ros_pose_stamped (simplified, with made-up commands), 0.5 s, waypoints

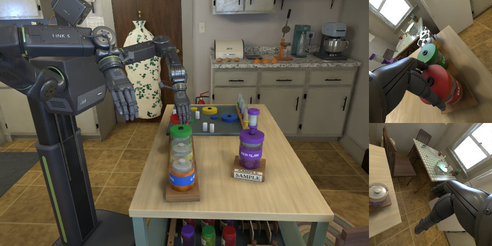R 478 -309 1185, 0 0 -100, 79 -62 0, 81, tips 13 -10 103, 18 89 104, 3 90 105, -11 90 102, -24 88 86. L 480 119 994, -1 1 -100, -51 86 2, 81, tips 12 9 103, 17 -90 104, 3 -88 105, -11 -84 103, -24 -81 89. Base. Camera 860 -936 1447, -30 87 -39, 95 31 -2
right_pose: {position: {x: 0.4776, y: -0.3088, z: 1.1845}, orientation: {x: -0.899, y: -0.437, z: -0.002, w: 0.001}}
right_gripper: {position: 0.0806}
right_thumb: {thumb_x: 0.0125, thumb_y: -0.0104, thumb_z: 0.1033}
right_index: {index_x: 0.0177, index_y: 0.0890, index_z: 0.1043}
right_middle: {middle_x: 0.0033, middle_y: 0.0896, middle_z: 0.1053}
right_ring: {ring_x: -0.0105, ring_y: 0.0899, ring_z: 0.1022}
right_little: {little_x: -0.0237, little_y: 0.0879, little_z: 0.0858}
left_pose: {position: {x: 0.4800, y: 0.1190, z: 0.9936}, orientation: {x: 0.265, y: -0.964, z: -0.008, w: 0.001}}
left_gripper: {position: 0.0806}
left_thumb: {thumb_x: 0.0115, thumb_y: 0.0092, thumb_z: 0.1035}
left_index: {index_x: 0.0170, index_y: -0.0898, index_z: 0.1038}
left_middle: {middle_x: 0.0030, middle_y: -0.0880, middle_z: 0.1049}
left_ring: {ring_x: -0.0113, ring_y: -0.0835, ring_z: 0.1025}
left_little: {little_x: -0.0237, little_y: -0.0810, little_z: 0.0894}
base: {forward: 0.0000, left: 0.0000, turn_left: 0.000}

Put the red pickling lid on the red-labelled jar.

right_pose: {position: {x: 0.4779, y: -0.3089, z: 1.1847}, orientation: {x: -0.899, y: -0.437, z: -0.002, w: 0.001}}
left_pose: {position: {x: 0.4805, y: 0.1204, z: 0.9898}, orientation: {x: -0.252, y: -0.968, z: -0.001, w: 0.002}}
left_gripper: {position: 0.0704}
left_thumb: {thumb_x: 0.0130, thumb_y: -0.0120, thumb_z: 0.1076}
left_index: {index_x: 0.0165, index_y: -0.0779, index_z: 0.1072}
left_middle: {middle_x: 0.0037, middle_y: -0.0780, middle_z: 0.1059}
left_ring: {ring_x: -0.0111, ring_y: -0.0799, ring_z: 0.1032}
left_little: {little_x: -0.0237, little_y: -0.0811, little_z: 0.0896}
base: {forward: 0.0001, left: 0.0000, turn_left: 0.001}
